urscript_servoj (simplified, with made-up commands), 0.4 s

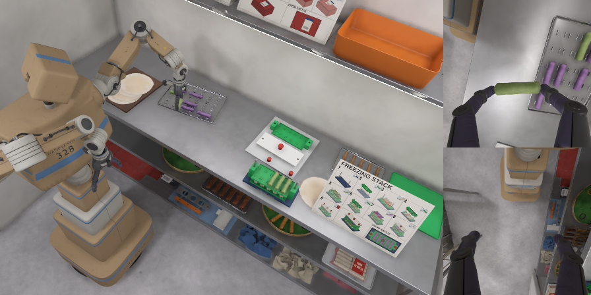R joints 136 -2 -103 106 -61 39 113, 283 -33 241, 0 0 -100, 0 100 0, 126, tips 0 -74 146, 0 74 147. L joints 11 120 -22 114 -68 22 42, 226 557 162, -1 1 -100, -38 93 1, 76, tips 0 47 146, 0 -45 147. Torso joints 533. Base. Camera 979 -495 1414, -26 57 -78, 86 51 9
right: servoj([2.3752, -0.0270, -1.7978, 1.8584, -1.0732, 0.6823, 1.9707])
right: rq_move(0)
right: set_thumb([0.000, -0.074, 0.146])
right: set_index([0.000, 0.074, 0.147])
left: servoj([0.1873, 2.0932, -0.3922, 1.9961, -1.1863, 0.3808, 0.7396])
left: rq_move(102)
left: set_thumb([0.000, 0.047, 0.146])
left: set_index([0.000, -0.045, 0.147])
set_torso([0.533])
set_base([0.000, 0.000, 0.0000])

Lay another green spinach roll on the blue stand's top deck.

right: servoj([2.3754, -0.0269, -1.7960, 1.8599, -1.0730, 0.6825, 1.9730])
left: servoj([-0.1224, 2.1498, -0.0574, 1.9665, -1.1420, 0.4365, 0.5545])
left: rq_move(134)
left: set_thumb([0.000, 0.044, 0.146])
left: set_index([0.000, -0.041, 0.146])
set_base([0.000, 0.000, 0.0002])
